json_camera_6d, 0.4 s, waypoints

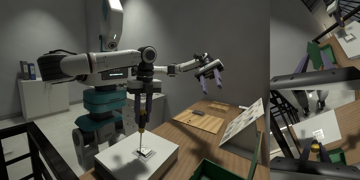R 30 122 558, -4 97 23, 94 -4 34, 33. L 341 -7 596, -27 65 -71, -65 42 63, 50. Base. Camera 1296, 4 -97 -23
{"right": {"position": [0.030, 0.122, 0.558], "rotation": [-0.337, -0.233, 0.912, 0.940, -0.039, 0.338], "gripper": 0.033}, "left": {"position": [0.341, -0.007, 0.596], "rotation": [-0.709, -0.634, -0.307, -0.650, 0.420, 0.634], "gripper": 0.050}, "base": [0.000, 0.000, 0.000]}

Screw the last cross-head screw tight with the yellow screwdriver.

{"right": {"position": [0.030, 0.127, 0.560], "rotation": [-0.881, -0.142, 0.451, 0.472, -0.181, 0.863], "gripper": 0.023}, "left": {"position": [0.341, -0.008, 0.596], "rotation": [-0.709, -0.635, -0.306, -0.650, 0.420, 0.634], "gripper": 0.050}, "base": [0.000, 0.000, 0.000]}
